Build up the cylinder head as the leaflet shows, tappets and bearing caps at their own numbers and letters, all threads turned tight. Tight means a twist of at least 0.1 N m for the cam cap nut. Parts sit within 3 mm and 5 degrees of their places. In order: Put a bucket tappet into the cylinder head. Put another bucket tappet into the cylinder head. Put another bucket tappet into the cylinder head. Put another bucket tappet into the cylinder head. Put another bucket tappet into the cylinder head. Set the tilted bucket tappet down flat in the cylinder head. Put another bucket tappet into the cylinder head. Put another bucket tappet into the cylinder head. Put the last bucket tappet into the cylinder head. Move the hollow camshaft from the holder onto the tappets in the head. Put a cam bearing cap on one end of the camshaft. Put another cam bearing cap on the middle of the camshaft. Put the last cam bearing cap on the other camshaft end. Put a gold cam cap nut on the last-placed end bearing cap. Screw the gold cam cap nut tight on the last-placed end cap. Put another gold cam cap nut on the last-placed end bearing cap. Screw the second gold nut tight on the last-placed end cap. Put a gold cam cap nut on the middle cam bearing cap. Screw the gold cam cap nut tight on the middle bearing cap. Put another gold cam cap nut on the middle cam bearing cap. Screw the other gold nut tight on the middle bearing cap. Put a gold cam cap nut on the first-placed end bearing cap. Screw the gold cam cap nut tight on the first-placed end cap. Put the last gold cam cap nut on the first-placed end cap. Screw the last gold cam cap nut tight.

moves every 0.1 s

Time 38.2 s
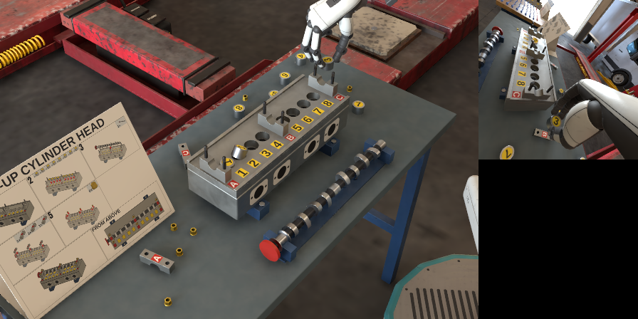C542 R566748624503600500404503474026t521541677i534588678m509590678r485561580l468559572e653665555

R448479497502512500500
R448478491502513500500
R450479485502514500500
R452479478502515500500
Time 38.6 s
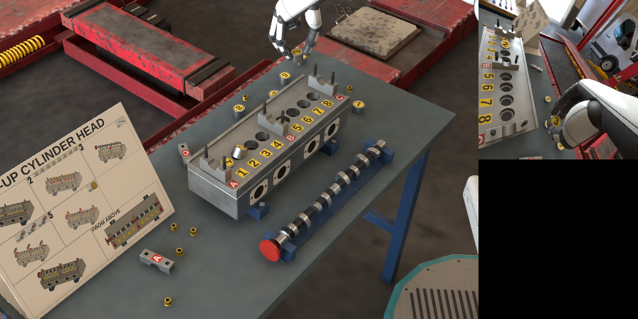C542 R541739620506600500400506496026t521541677i534588678m509590678r485561580l468559572e644668554

R455480472501515500500
R460482466501514500500
R464483460501514500500
R469485455501514500500
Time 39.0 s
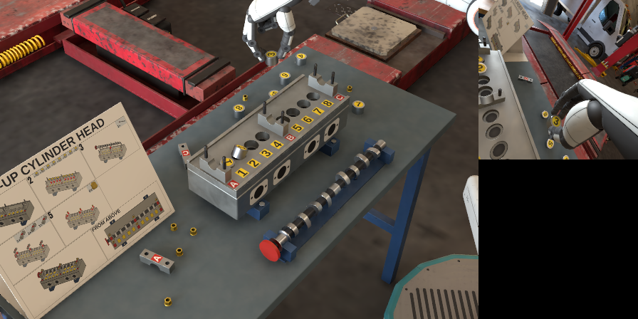C542 R524731605508600498402508517026t521541677i534588678m509590678r485561580l468559572e638668547

R474487452501513499500
R479490449501512499500
R483493447500512500500
R487497446500512500500
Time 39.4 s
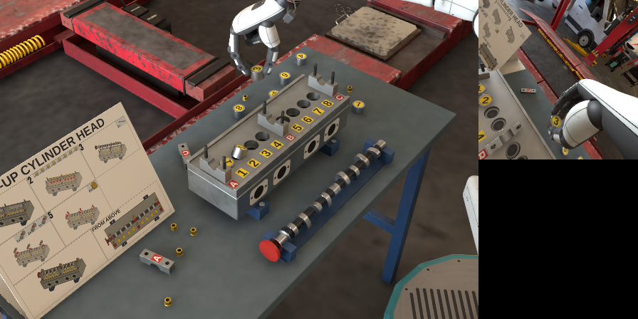C542 R515728583509600497407509536026t521541677i534588678m509590678r485561580l468559572e636665537

R489500446500511499500
R492504445499509499500
R494509446499509499500
R497516450499508499500
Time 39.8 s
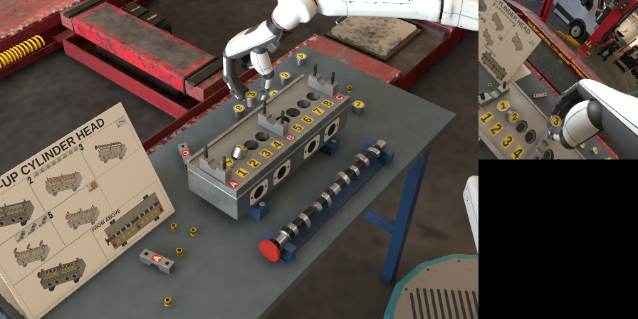C542 R511731560509599495413511549026t521541677i534588678m509590678r485561580l468559572e637663528

R498521455499507499500
R500525467499505499500
R501527478499503499500
R501526488
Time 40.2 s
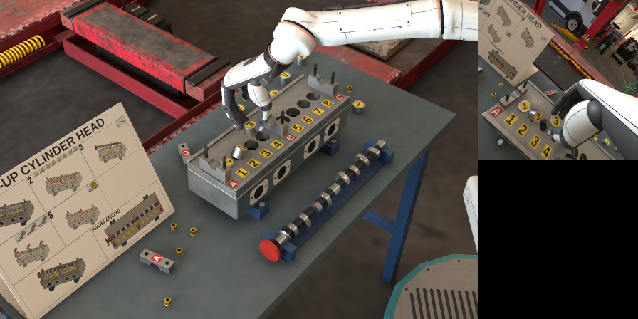C542 R511743547511599493417513555026t521541677i534588678m509590678r485561580l468559572e636663523

R501521494
R501511498
R501503500
hold
R502499501500501500500
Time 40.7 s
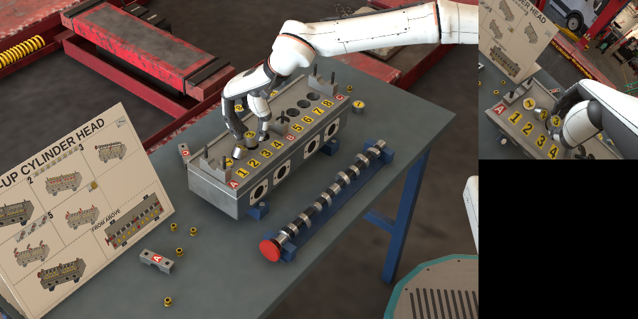C542 R511748545511599493417513554026t521541677i534588678m509590678r485561580l468559572e635663522

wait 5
R501499501
hold
hold
hold
Ri498492497r500501499
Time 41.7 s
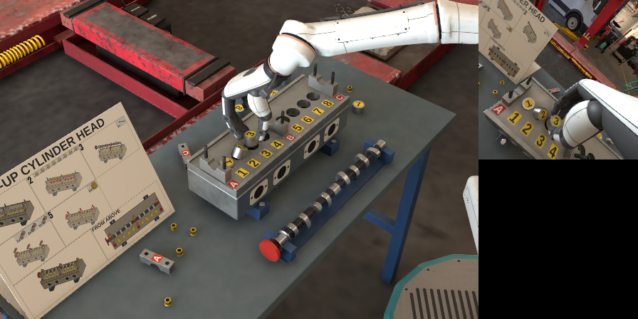C542 R511748546511599493417513555026t521541677i534588678m509590678r485561580l468559572e635663522

R501501499501500501500
R501503499
R501503499
R500502501
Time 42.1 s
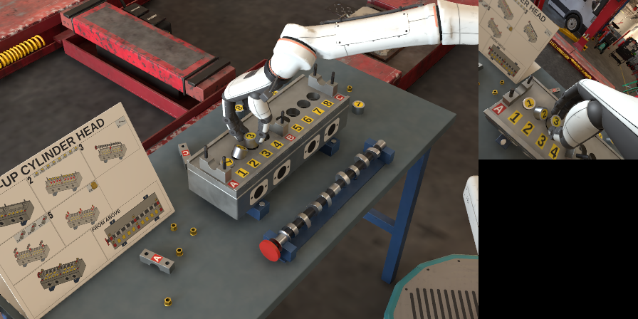C542 R511749546510599494417512555026t521541677i533588677m509590678r486561579l468559572e636663522

R499502502
R500501502501501502500
R502502500502501504500
R504503498504500507500
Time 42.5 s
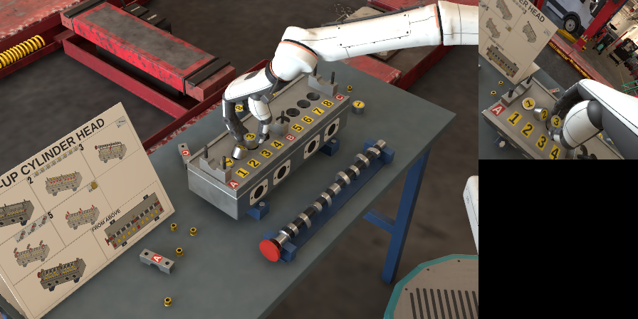C542 R511750546507600495418509556026t520540677i533587677m509589678r486561579l468559572e637663522

R505504498506500508500
R504504497505500507500t503517496i499494499m500494498
hold
hold
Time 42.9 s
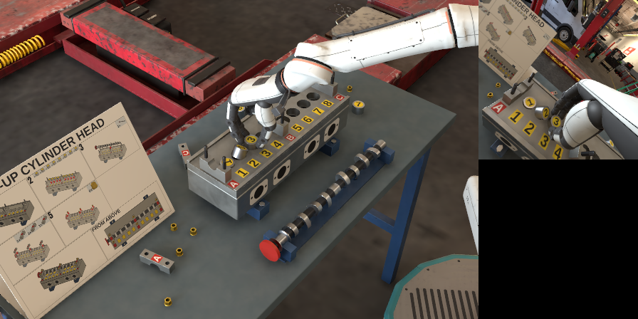C542 R511751545499600501417498556027t521541677i533588678m509589678r486561579l468559572e642660520

hold
R501498500t502512497i499495498m500495498
Rt501504499i500498499m500498499
R502497500t500499500i500501500m500501500
R502495501t500499500i500501500m500501500
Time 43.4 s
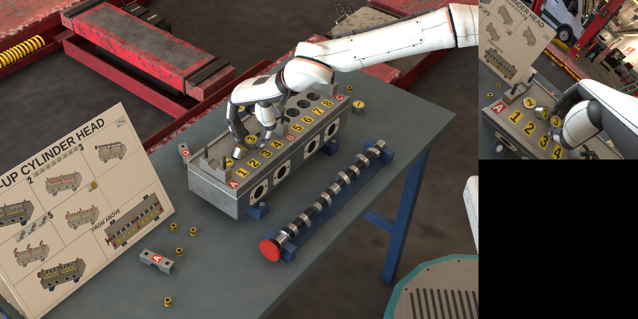C542 R511751545499600501417498556029t521539677i533588678m509590678r486561579l468559572e642660520

R502485502t500499500i500502500m500502500
R502473504t500498500i500502500m500502500
R504466509500499500500t500495500i500507500m500506500r500499502l500499502
R506466516501498500500t500490500i500512500m500511500r500498506l501498505
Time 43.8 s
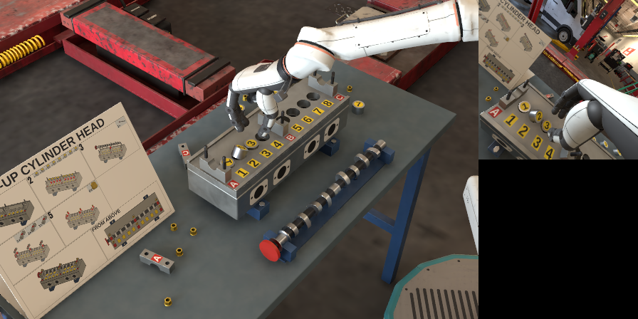C542 R512743546498600501417498556033t521538677i533591678m509592678r486561579l468559572e645659520

R509472524501497500500t501493500i500511500r500495507l502496506
R511477532501497500500r500498508l501498507
R513484540500496499500
R515491545501496499500r500501505l501500505
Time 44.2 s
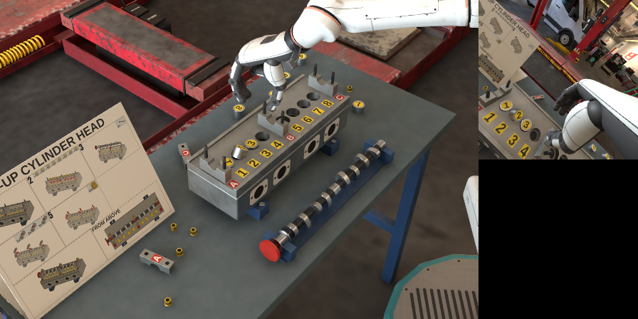C542 R516732558498600503415497552052t521530677i533603678m509603678r486557589l469556580e649657523

R517498549501495499500r500500503l501500502
R518503551501495499500r500500503l501500502
R518508552502495500500r500499502
R518512552502495500500l500500501
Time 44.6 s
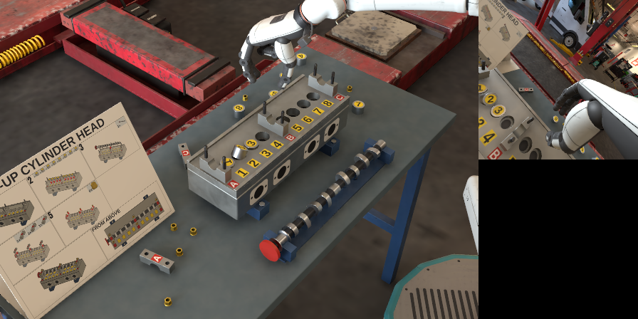C542 R524733582500600504410498544052t521529677i533603678m509603678r486558593l470556584e650657529

R518514552502495499500
R518516552502495499500
R518517551502495500500
R518517550502495500500
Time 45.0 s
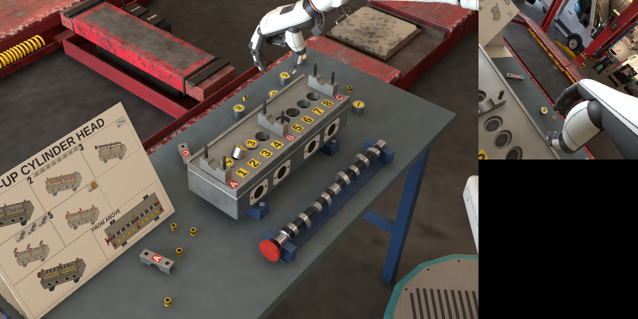C542 R531740604500600506407498537052t521529677i533603678m509603678r486557594l469556584e649659537

R517518550502495500500
R517519550502495500500
R518518550502495500500
R518518549502495500500
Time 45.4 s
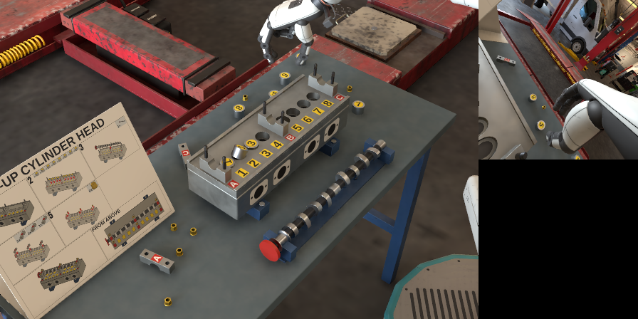C542 R538748626500600508404498529052t521529677i533603678m509603678r486557594l469556584e646664547

R518519549502495500500
R517519548502496500500
R517519549502496500500
R517520549502495500500
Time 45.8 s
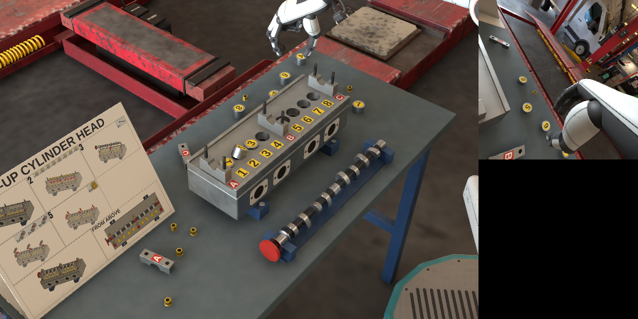C542 R546756648500599511402498522052t521529677i533603678m509603678r486557594l469556584e643672561

R517521548502495500500
R516522546502495500500
R515523543502496500500
R514523538502497501500
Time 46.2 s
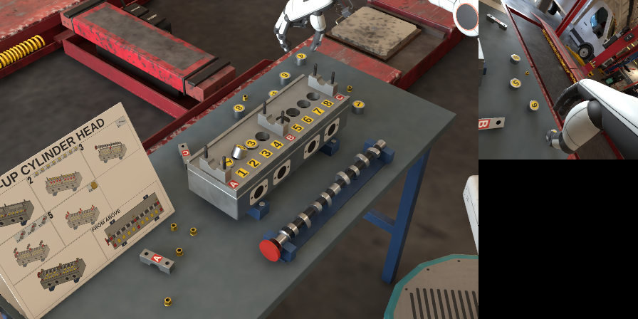C542 R552765666500599512401498515052t521529677i533603678m509603678r486557594l469556584e641686575

R510521528502497501500
R507517517
R503510507
R502503502501500500500
